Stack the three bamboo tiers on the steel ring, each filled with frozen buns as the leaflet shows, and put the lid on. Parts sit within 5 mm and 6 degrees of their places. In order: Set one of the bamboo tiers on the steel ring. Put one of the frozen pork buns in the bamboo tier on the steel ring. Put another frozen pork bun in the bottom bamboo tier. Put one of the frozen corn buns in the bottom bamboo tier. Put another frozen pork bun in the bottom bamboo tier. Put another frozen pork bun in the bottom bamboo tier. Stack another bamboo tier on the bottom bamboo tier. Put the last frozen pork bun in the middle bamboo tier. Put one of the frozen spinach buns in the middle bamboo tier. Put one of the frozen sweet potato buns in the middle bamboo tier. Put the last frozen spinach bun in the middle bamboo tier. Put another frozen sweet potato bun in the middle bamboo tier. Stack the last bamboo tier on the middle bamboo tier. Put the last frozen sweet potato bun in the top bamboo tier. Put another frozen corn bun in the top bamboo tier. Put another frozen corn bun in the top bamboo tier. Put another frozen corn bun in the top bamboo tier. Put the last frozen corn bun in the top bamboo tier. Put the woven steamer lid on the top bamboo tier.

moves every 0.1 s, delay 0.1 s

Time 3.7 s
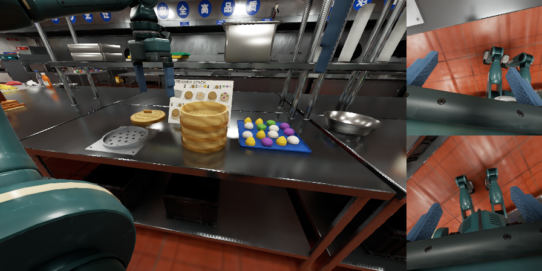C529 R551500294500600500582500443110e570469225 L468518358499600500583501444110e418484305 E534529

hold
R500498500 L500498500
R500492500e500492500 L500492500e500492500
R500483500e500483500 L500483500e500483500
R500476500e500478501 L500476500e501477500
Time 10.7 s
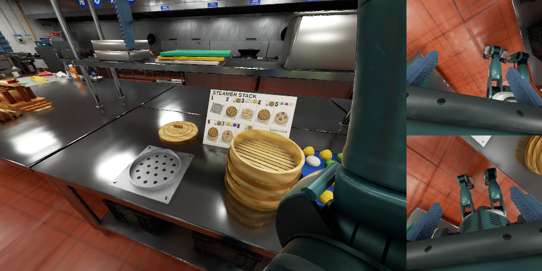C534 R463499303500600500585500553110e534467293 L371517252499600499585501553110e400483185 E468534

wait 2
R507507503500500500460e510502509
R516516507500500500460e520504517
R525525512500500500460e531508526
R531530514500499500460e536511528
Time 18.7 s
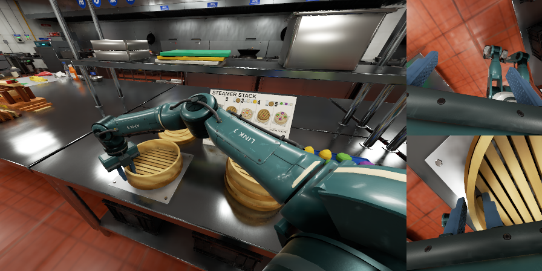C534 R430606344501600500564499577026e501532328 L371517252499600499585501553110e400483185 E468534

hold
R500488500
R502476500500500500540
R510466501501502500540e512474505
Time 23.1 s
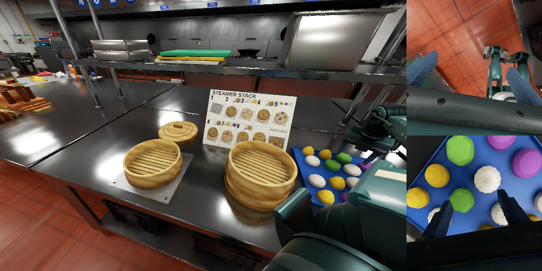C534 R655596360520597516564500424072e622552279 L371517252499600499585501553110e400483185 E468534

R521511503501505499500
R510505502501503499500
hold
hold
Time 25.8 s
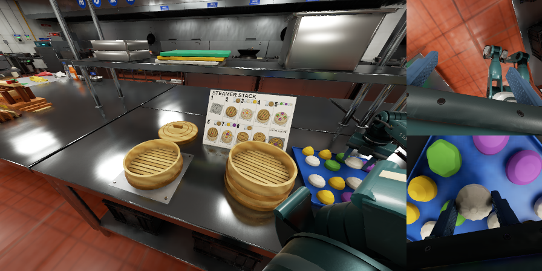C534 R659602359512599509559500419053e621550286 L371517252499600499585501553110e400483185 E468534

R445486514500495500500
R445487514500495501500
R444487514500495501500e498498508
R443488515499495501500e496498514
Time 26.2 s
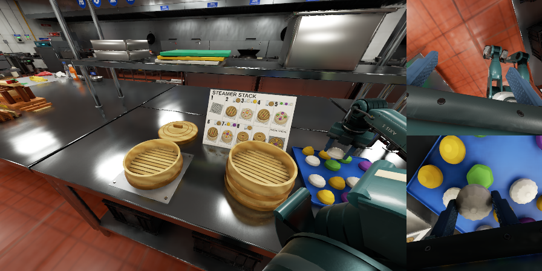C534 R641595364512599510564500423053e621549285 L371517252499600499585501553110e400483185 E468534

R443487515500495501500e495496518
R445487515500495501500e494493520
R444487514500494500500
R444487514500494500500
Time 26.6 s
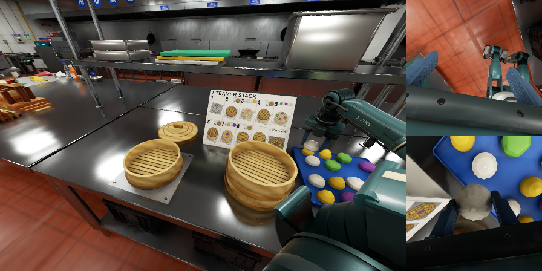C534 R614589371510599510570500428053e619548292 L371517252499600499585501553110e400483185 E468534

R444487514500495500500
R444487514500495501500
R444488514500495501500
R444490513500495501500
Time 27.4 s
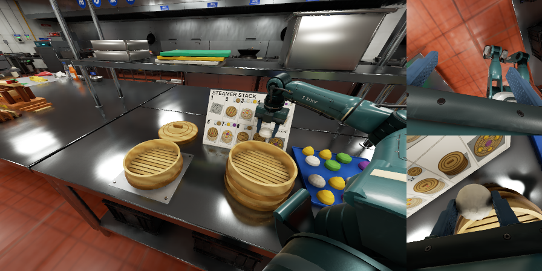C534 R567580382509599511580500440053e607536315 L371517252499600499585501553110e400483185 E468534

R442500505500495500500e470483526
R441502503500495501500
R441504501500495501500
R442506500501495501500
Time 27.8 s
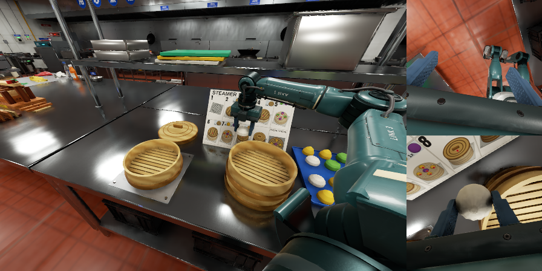C534 R542580384508599512584500446053e594529327 L371517252499600499585501553110e400483185 E468534

R442507500501494500500
R442507499500494500500
R442507499500495500500
R442508499500495501500
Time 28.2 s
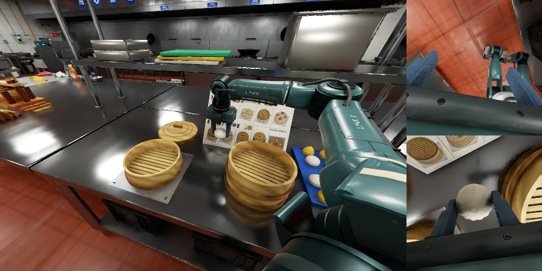C534 R518583384507599513588500453053e578526336 L371517252499600499585501553110e400483185 E468534

R442508499500495501500e452496512
R441507499501495501500e449499510
R442506500501495500500e448501506
R442507499500494500500
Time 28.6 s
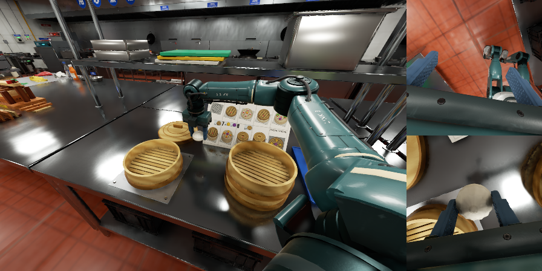C534 R494587383505599513591500459053e557526342 L371517252499600499585501553110e400483185 E468534

R443507499500494500500
R444507499501495500500
R447507499501496501500
R452506499501496501500
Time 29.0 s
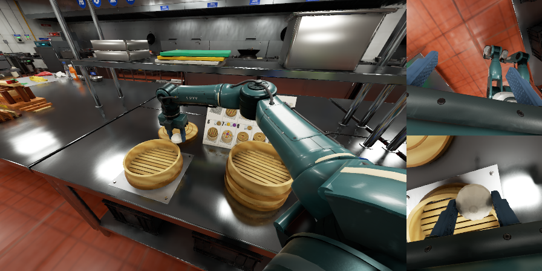C534 R470590383505599513594500466053e533528342 L371517252499600499585501553110e400483185 E468534

R466504500501497500500
R477502500501497500500
R489501501
R497500501
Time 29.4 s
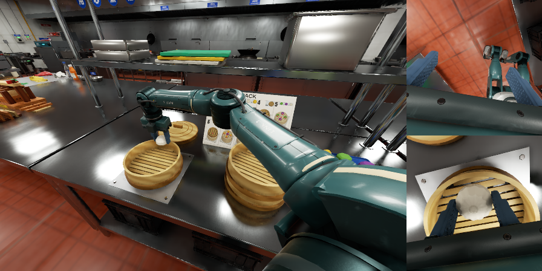C534 R455592383504599514595500470053e516532337 L371517252499600499585501553110e400483185 E468534

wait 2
R500500500
hold
R500505500
R500513500
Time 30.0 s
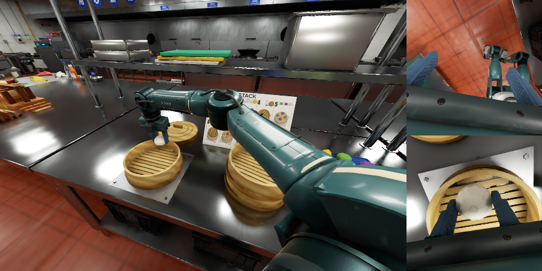C534 R453592383504599514596501471053e515532336 L371517252499600499585501553110e400483185 E468534

R500521500499501500500
R500526501
R501526501
R500520500
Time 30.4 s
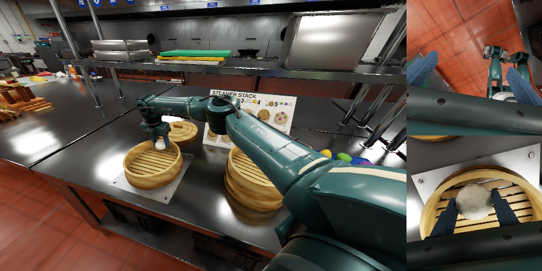C534 R453600383504599513596500470053e514536336 L371517252499600499585501553110e400483185 E468534

R500513500
R500509500
R501506500500500500514
hold
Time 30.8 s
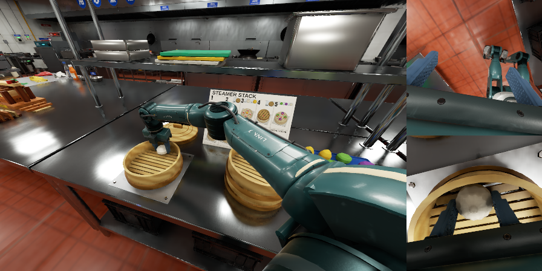C534 R453606383504599513596500471053e514540336 L371517252499600499585501553110e400483185 E468534

hold
hold
hold
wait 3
R500489500
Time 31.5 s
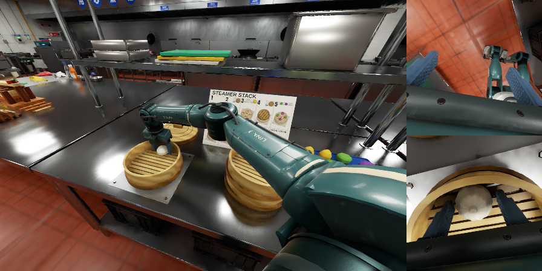C534 R453607383504599513596500471067e514540336 L371517252499600499585501553110e400483185 E468534

R501477500
R507464499
R515460497500501500504
R530468496499506501500
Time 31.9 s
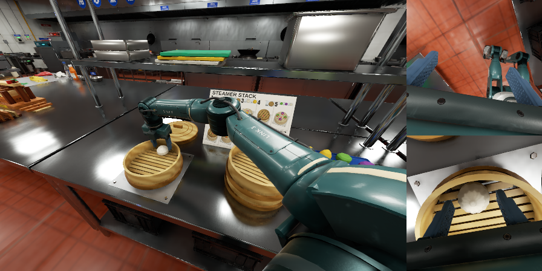C534 R454599383504599513596500471067e516536337 L371517252499600499585501553110e400483185 E468534

R541482494498512501500
R550490493497514502500
R555492491497514502500e559489507
R557492491497513502500
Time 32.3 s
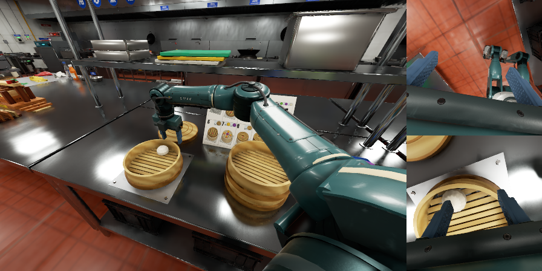C534 R467589381504599512592501460071e536528342 L371517252499600499585501553110e400483185 E468534

R557492491497513502500
R557493491497513502500
R556493491497513502500
R557492492497513502500
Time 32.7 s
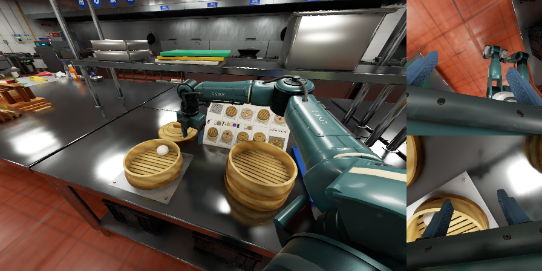C534 R490586377502600508583503444071e560526341 L371517252499600499585501553110e400483185 E468534

R556492492497513501500
R555492492497513501500
R556492491497513502500
R556492492497513502500
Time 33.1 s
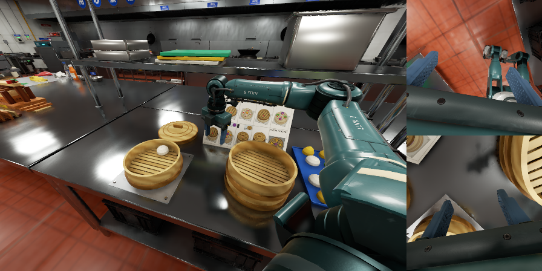C534 R513582373500600505571503429071e582527334 L371517252499600499585501553110e400483185 E468534

R556492492497513502500
R555492491497513501500
R555493490497513501500
R555496489497513502500
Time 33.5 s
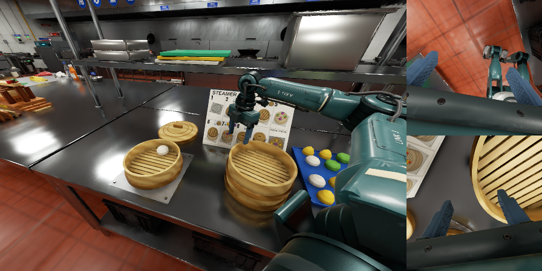C534 R540578369497600501554502416071e600532322 L371517252499600499585501553110e400483185 E468534

R556497489498513502500
R555500487498513502500
R554502486498513502500
R553504484499513502500e519523463
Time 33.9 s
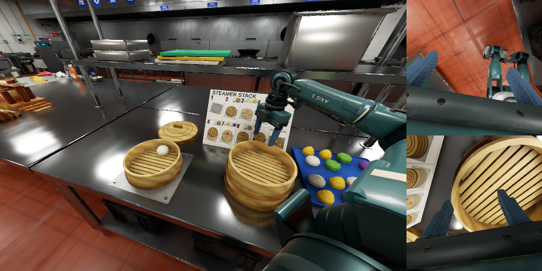C534 R563577364493600499537501407071e612539308 L371517252499600499585501553110e400483185 E468534

R553506483500514502500
R551509482500513503500
R552511481499513503500e514507458
R550512480500513503500e513496456
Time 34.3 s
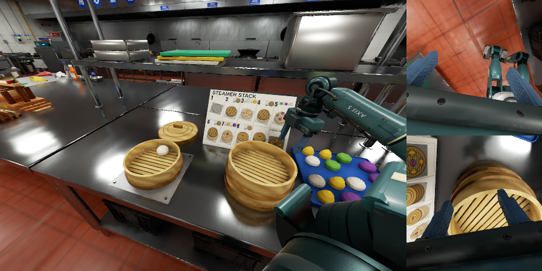C534 R585579357489599500518502402071e619548292 L371517252499600499585501553110e400483185 E468534

R550512479500513502500e510493459
R550512479500513502500e507492462
R551512480500513503500e505493464
R551513479501513503500e502500468
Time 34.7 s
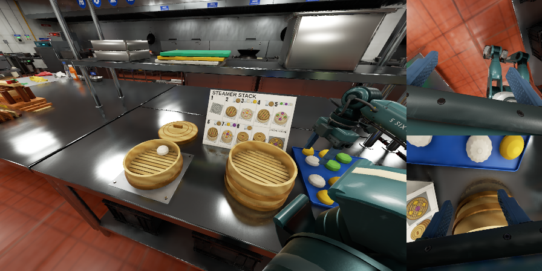C534 R604583350486599502501502400071e624546275 L371517252499600499585501553110e400483185 E468534

R550513479501513503500e500506474
R550513479500513503500e499505478
R551514479500513502500e500504486
R550513480500513502500e499503488
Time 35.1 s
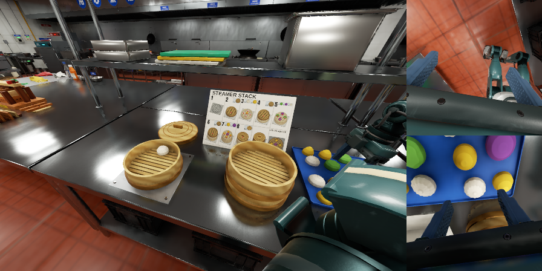C534 R628590339481598506480502402071e624547263 L371517252499600499585501553110e400483185 E468534

R551513479500513503500e499501492
R551513479500513503500e499502497
R549513480500513502500e500503503
R546512482500512502500
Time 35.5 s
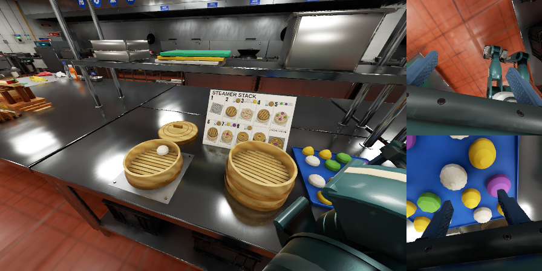C534 R649595331478597510462501408071e624548260 L371517252499600499585501553110e400483185 E468534

R540510485500510502500
R530507489500507501500
R520505493500505500500
R510502497
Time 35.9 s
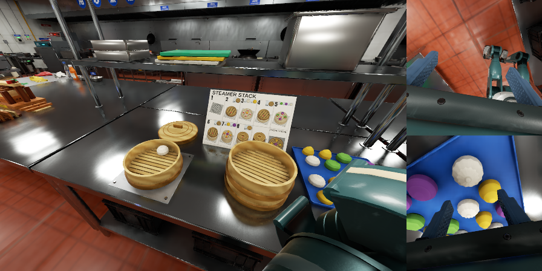C534 R664599324476596513449500414071e624548264 L371517252499600499585501553110e400483185 E468534

hold
hold
hold
R501511500
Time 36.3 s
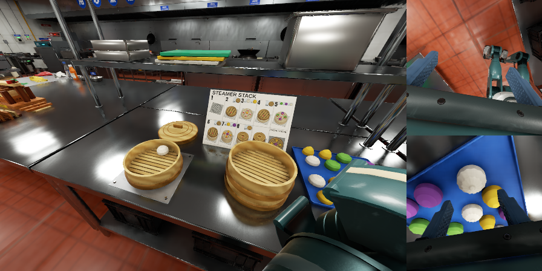C534 R668599323477596514447500415071e624548266 L371517252499600499585501553110e400483185 E468534

R502522499501500500500
R501529500
R501528500
R500522500500500499500
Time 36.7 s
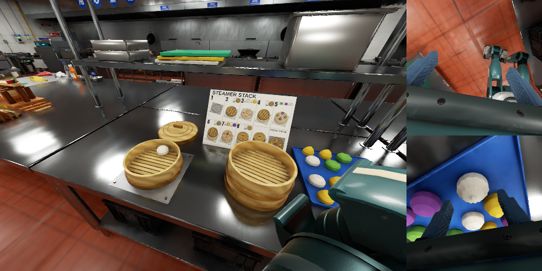C534 R668607322477596515447500415071e624551266 L371517252499600499585501553110e400483185 E468534

R500515500500500499460
R500507500500500500460
R501503500500500500460
R500501500500500500460
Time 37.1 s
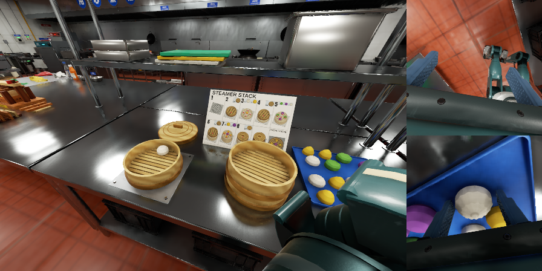C534 R669614322478596515447501415067e623553267 L371517252499600499585501553110e400483185 E468534

R500500500500500500460
R500500500500500500490
R500500500500500500490
R500500500500500500490
hold
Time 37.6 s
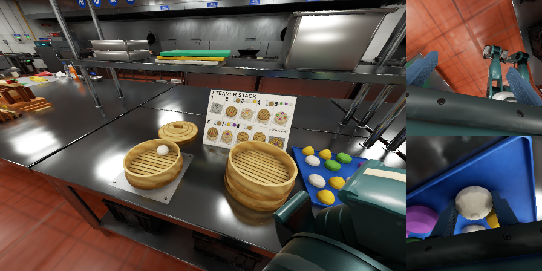C534 R669614322477596515447501415053e623553267 L371517252499600499585501553110e400483185 E468534

hold
R500489500
R498477501e501494495
R489466502
R477464504
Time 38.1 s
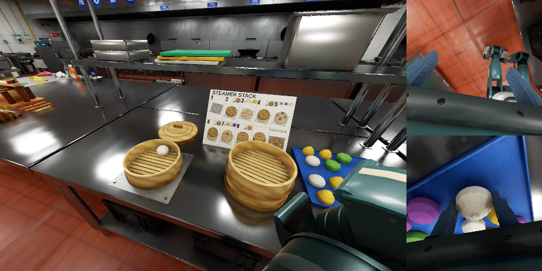C534 R668610323478596515447501415053e623552266 L371517252499600499585501553110e400483185 E468534

R463471506500499500500
R452480509500498501500
R445484510500498501500e497504479
R444485511500498501500e497505485
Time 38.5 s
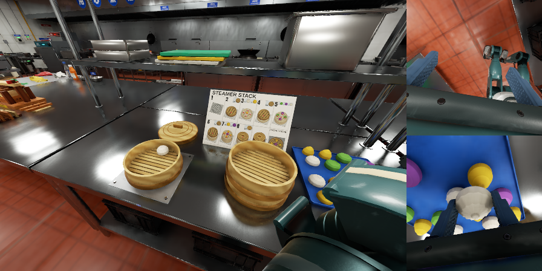C534 R654597325478596515448501415053e623549256 L371517252499600499585501553110e400483185 E468534

R444486511500498501500e498503490
R444486511500498501500e499501495
R445486511500498501500
R444485511500498501500
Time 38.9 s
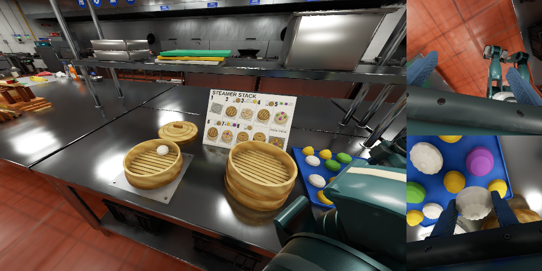C534 R628591330478596514450501413053e622550251 L371517252499600499585501553110e400483185 E468534

R444486511500498501500e502498510
R444486511500498501500e502500513
R445486511500498501500e502499519
R445485512500498501500e503496523
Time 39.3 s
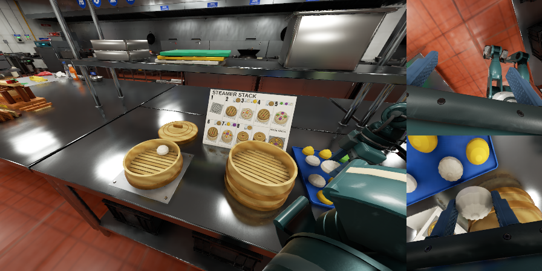C534 R605585335477596513453501412053e623550254 L371517252499600499585501553110e400483185 E468534

R446486511500498501500e503495526
R445486511500498501500e502494531
R445485511e500493537
R445486511500498500500e499492540
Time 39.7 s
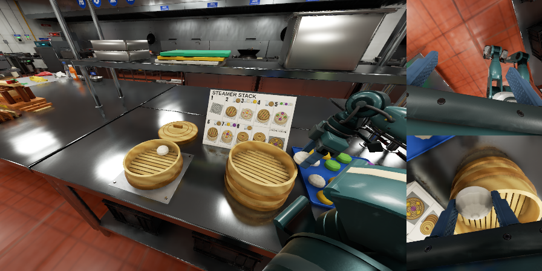C534 R582579340476596513455501411053e624548265 L371517252499600499585501553110e400483185 E468534

R445488510500498500500e495491545
R444490510500498501500
R444493511500498501500
R443495511
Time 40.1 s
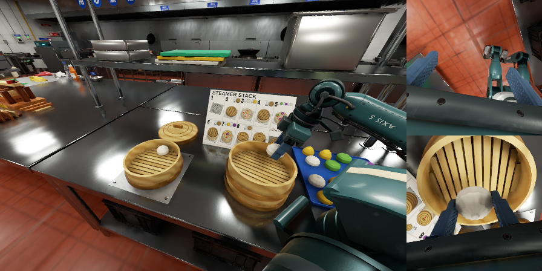C534 R559574344476596512457501410053e622544283 L371517252499600499585501553110e400483185 E468534

R443498512501498500500
R444500511
R445503511500498501500
R444505511500498501500
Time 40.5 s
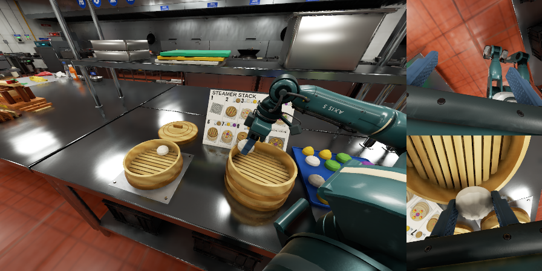C534 R538574348476596512459501409053e614538304 L371517252499600499585501553110e400483185 E468534

R443507512500498500500
R445509512
R445510512501498500500e456493537
R445510511
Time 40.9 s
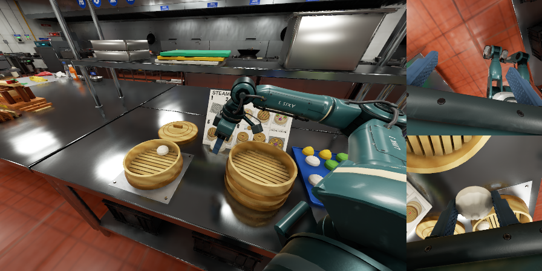C534 R512577354475596510462500407053e598536324 L371517252499600499585501553110e400483185 E468534

R444509512501498501500
R445510511
R445510512500498500500
R445510512
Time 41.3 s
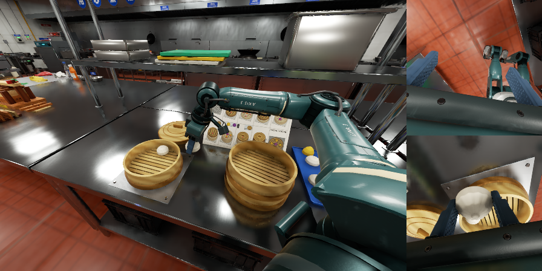C534 R491581358474596510464500407053e578534337 L371517252499600499585501553110e400483185 E468534

R444510512501498500500
R445510512501498501500
R446510512501498501500
R445510513
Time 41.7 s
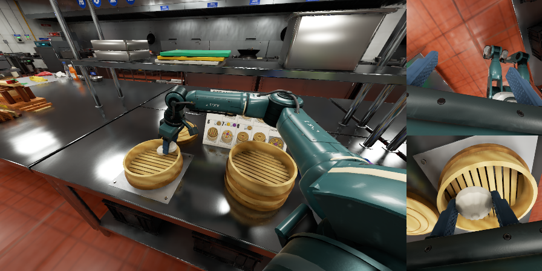C534 R465586363474596509467500405053e555535343 L371517252499600499585501553110e400483185 E468534

R444510513501498500500
R446509512
R451508511501498501500
R457507510
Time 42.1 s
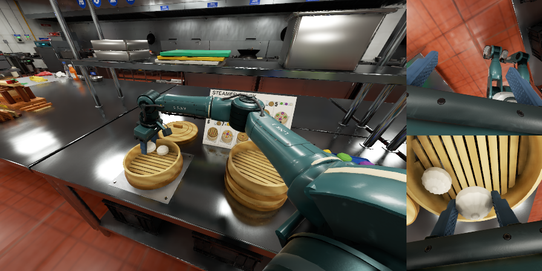C534 R442590368475596509470500405053e531538342 L371517252499600499585501553110e400483185 E468534

R468505508
R478503506
R490501505
hold
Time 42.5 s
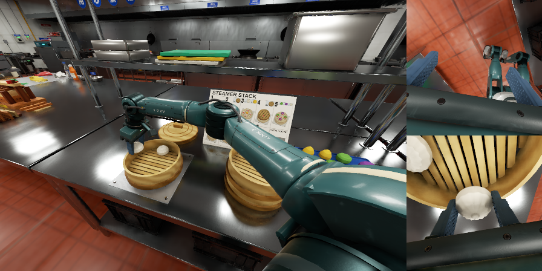C534 R429592370474596509470501404053e514539336 L371517252499600499585501553110e400483185 E468534

hold
R501500501500499500500
hold
hold
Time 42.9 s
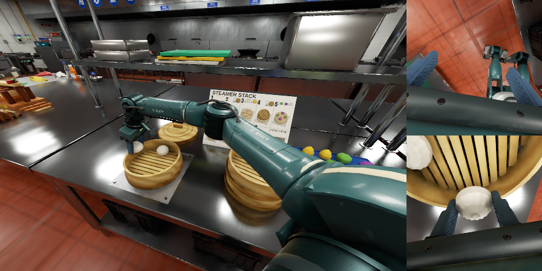C534 R429593371474596509471501404053e513539335 L371517252499600499585501553110e400483185 E468534

R500508500
R500517500
R501525500
R501527499
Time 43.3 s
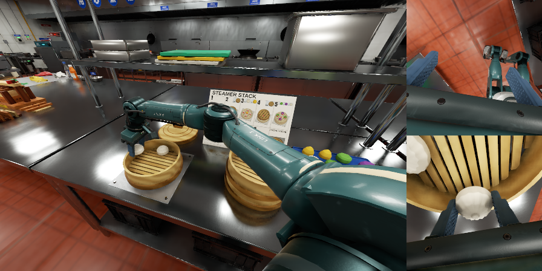C534 R429597371474596509471501404053e512541335 L371517252499600499585501553110e400483185 E468534

R500522499
R500516500
R500511500
R500508500500501500515
